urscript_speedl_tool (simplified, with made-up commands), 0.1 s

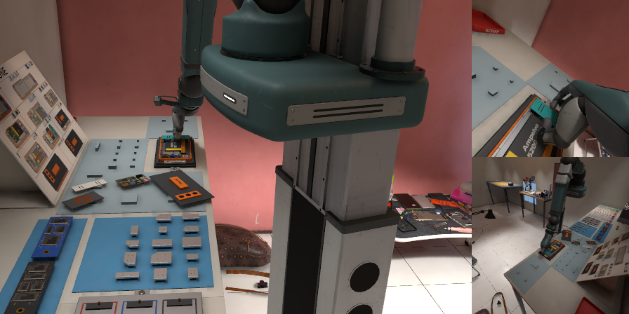R -160 510 1375, -15 99 2, -13 -4 99, 13, tips 18 27 106, 18 66 108, 6 45 64. Base. Camera 527, 1 38 93, 100 -3 0

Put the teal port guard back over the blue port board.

speedl(in_tool([0.000, 0.000, 0.000, 0.00, 0.00, 0.00]), a=5)
rq_move(230)
set_thumb([0.001, -0.013, 0.009])
set_index([-0.007, 0.023, 0.011])
set_middle([0.000, 0.000, 0.000])
set_base([0.000, 0.000, 0.00])
